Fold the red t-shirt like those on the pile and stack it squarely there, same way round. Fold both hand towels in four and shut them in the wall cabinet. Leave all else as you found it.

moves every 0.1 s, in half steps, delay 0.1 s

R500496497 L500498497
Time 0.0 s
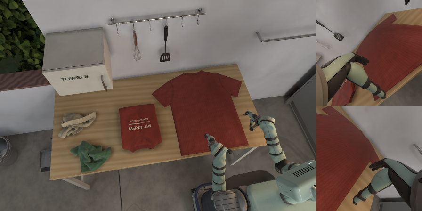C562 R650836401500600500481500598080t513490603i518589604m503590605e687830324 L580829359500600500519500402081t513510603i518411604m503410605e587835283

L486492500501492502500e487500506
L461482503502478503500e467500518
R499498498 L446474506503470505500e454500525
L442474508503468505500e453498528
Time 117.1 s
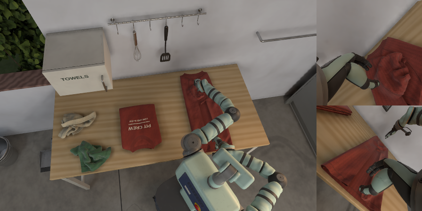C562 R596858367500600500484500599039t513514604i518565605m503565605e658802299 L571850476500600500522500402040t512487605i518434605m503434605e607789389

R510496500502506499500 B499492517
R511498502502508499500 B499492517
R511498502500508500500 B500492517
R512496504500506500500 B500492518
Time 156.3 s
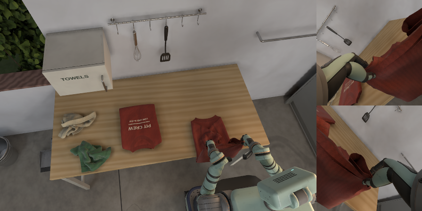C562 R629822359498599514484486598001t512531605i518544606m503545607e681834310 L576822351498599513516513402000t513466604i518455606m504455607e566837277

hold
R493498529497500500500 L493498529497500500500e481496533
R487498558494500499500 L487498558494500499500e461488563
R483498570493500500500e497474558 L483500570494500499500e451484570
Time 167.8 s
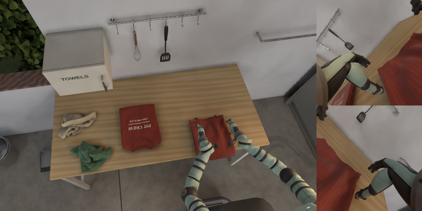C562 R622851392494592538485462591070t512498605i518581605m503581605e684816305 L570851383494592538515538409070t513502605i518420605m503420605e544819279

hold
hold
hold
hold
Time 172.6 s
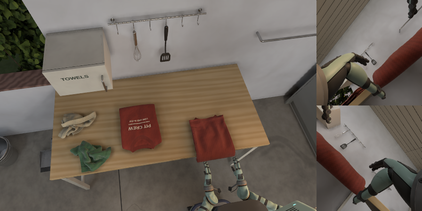C562 R630878340486542589493409542080t513490603i518589604m503590605e697854255 L580878332486542589507591458081t512510603i518411604m503410605e545854228

hold
R500500503i499499500m500499500 L501500502t500499500i500501500m500501500
R498504514506500501500 L499506516504500502500t500495501i500503501m500502500
R495510528508500501500t500501501i500499501m500498500 L495510528509500503500t500499501i500501501
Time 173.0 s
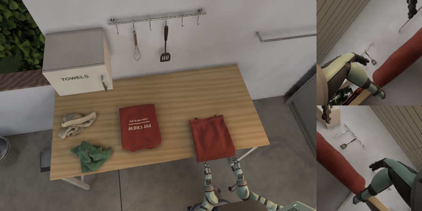C562 R630879340486542590493409541080t513490603i518588604m503590605e697854255 L580878332486542590507591459081t512510603i518412604m503410605e546854229

R494514536508500501500 L494514533511500502500
R494514536511500502500t500502501i500498501m500498500 L494514536510498500500t500501500i500501500m500502500
R495512535511500502500m500498500 L495512535511498502500t500499500
R494510533510500500500t500502501 L496510532509500503500
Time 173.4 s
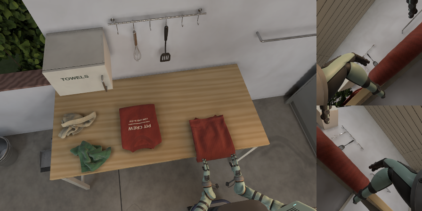C562 R628882349485533593495406533080t513491604i518586605m503587605e690854264 L579882341484533593505594468081t512508604i518416606m503413605e549854240

R495506528508500501500t500505501i500498500 L496506529508500501500t500495501i500501500m500501500
R497500524508500501500t500501500i500499500m500499500 L496500525508500501500t500499500i500498499
R496496522508500501500t500505501i500498500m500498500 L496496522508500501500i500497499
R496496522508500501500t500499500i500501500m500499500 L496496522508500501500
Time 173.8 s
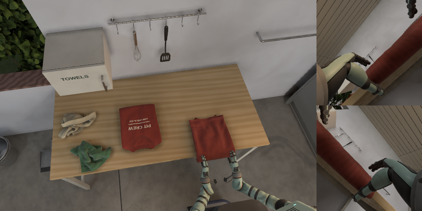C562 R627883355485527595496404527079t513494604i518585605m503586605e686854269 L578883347484527595504596473077t513506604i517419607m503414605e552854246

R496496522508500501500 L496496522508500501500t500501500
R498496521508500501500 L497496519508500501500
R499496513 L498498511
hold
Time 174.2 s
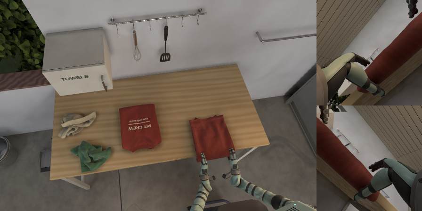C562 R626882360484521597497402520079t513493604i518585605m503586605e680852276 L577883352484521597503598480079t513507604i517417606m503414605e555853254

hold
L500496497
hold
hold
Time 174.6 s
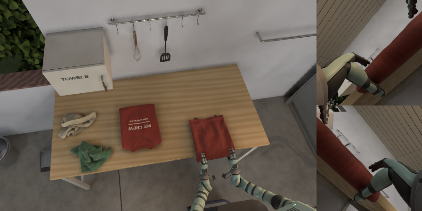C562 R626882360484521597497402521080t513493604i518585605m503586605e680852275 L577882352484521597503598479079t513507604i517417606m503414605e555853254

hold
R500494497t500502500i500498500m500498500 L500494497t500498500i500499499m500503500
R499492496t500508502i500497501m500497500 L502490496t500494501m500502500
R501492494t500502500i500500499m500498500 L501490494t500481502i500506501m500506500
R501490494t500504500i500497500m500495500 L501490494t500496500i500498499m500504500
R502490496i500499499m500495500 L500490497t500499499i500497498m500505500
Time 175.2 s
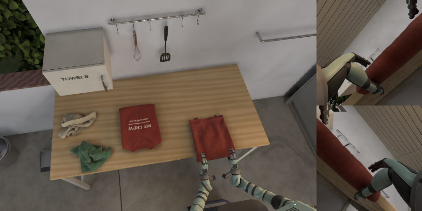C562 R626881359484521597497402521073t513497605i518584606m503583605e681853275 L577881352484521596503598479064t513497606i517423607m503418605e554853252

R500490497t500502499i500498499m500495500 L500490497t500503499i500496498m500505500
R499490496t500503499i500496498m500495500 L501492494t500499499i500502498m500505500
R501490494499500498500t500504500m500495500 L500492493497500500500t500496500m500505500
R503490493497500500500t500505500m500495500 L500490493t500496500m500505500
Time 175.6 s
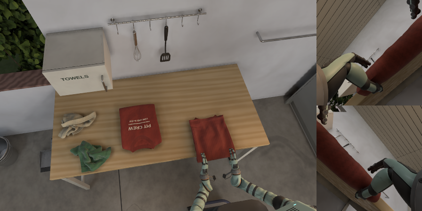C562 R626880359484521597497402521065t513500604i517578607m503578605e682853274 L577880351484521596503598479063t513499605i517422607m503423605e553853252

R501492492497500500500t500506500i500495499m500495500 L501492492497500500500t500495500i501505499m500505500
R501492492497500500500m500495500 L503492493497500500500i501503500m500505500
R501492494497500500500t500507500i500495500m500495500 L501490494t500496500i500506500m500505500
R501494494497500500500i500495500m500495500 L501494494497500500500t500496500m500505500
